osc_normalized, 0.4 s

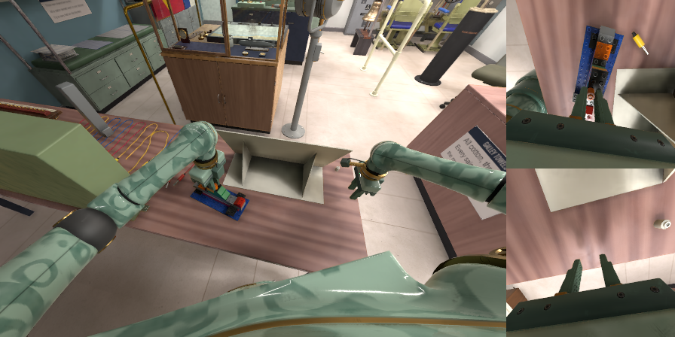R 357 -465 48, 0 1 -100, 90 -43 0, 34. L 458 41 126, 0 0 -100, 76 -65 -1, 14. Base. Camera 124 -18 614, 60 -14 -79, -23 -97 0

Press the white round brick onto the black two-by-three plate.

[0.545, -0.158, -0.006, -0.003, 0.012, 0.058, 0.39, 0.000, 0.000, 0.000, 0.000, 0.000, 0.000, 1.00, 0.000, 0.000, 0.000]
